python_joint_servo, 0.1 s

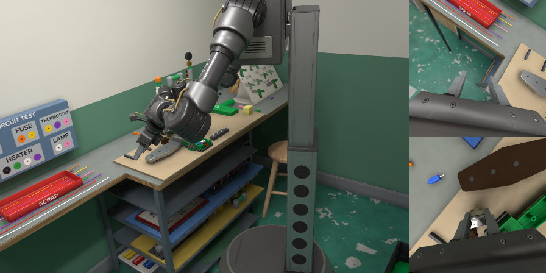R joints 24 2 -22 60 -1 -80 79, 560 -200 59, 9 -15 -98, -85 -53 0, 30. L joints 21 48 -53 114 -32 -63 94, 480 290 186, 57 0 -82, 0 -100 0, 50. Torso joints 945. Base. Camera -134 1411 797, 27 -87 -41, -96 -26 -8
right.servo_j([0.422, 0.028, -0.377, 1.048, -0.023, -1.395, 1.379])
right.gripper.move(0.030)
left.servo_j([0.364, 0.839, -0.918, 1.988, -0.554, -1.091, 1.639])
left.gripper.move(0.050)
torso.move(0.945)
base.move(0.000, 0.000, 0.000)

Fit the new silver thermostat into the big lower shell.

right.servo_j([0.334, 0.053, -0.379, 1.322, -0.061, -1.562, 1.330])
right.gripper.move(0.000)
left.servo_j([0.364, 0.840, -0.918, 1.991, -0.552, -1.092, 1.639])
